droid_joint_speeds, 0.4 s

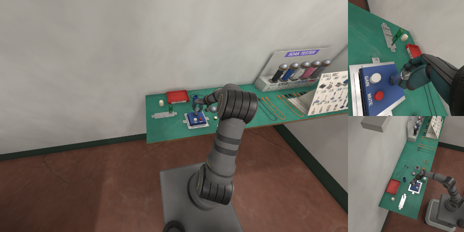R joints 24 30 -2 101 52 43 -98, 515 -111 871, 0 0 -100, 82 57 0, 20, tips 12 22 104, 20 54 105, 6 55 105. Torso joints 502. Base. Camera 14 144 1469, 62 -12 -78, -18 -98 0

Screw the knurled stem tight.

[-0.92, -0.27, -0.61, 0.47, -0.21, -1.10, 1.83, 0.93, 0.000, 0.000, 0.000, 0.000, 0.000, 0.000, 0.000, 0.000, 0.000, 0.000, 0.000, 0.000, 0.000]
